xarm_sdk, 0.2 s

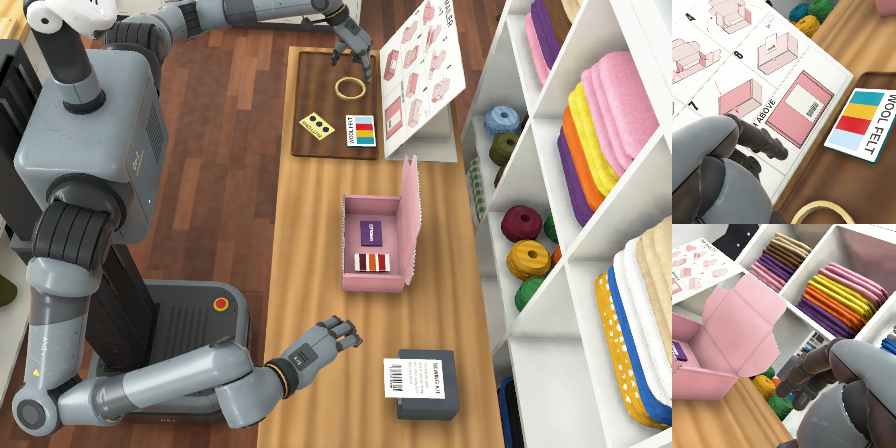R 474 -303 985, 38 33 -86, 65 56 51, 59, tips 17 9 124, 27 85 125, 6 85 124, -16 85 121. L 527 507 918, 1 0 -100, -89 46 -1, 66, tips 16 9 123, 29 -102 124, 6 -44 75, -13 -40 66. Base. Camera 439 -703 1991, 4 55 -83, 100 1 5
right.set_servo_cartesian([474.1, -303.2, 985.1, 149.5, -0.1, 130.9])
right.set_gripper_position(526)
right.move_thumb(16.8, 8.7, 123.5)
right.move_index(27.0, 84.7, 124.5)
right.move_middle(5.6, 84.5, 124.3)
right.move_ring(-16.0, 85.0, 121.1)
left.set_servo_cartesian([526.7, 507.3, 918.3, -179.4, 0.0, -117.4])
left.set_gripper_position(585)
left.move_thumb(16.4, 9.4, 123.0)
left.move_index(28.7, -102.5, 124.5)
left.move_middle(5.6, -44.0, 74.7)
left.move_ring(-13.1, -40.4, 66.2)
base.move(0.0, 0.0, 0.0)

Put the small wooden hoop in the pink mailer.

right.set_servo_cartesian([474.3, -303.3, 984.9, 149.5, -0.1, 130.9])
right.set_gripper_position(531)
right.move_thumb(16.9, 8.3, 123.5)
right.move_index(26.9, 84.9, 124.5)
right.move_middle(5.6, 84.7, 124.3)
right.move_ring(-15.9, 84.4, 121.1)
left.set_servo_cartesian([525.8, 524.8, 885.5, -179.3, 0.0, -114.8])
left.set_gripper_position(618)
left.move_thumb(16.4, 12.4, 122.2)
left.move_index(28.4, -103.9, 123.9)
left.move_middle(5.6, -43.6, 74.2)
left.move_ring(-13.4, -40.9, 65.9)
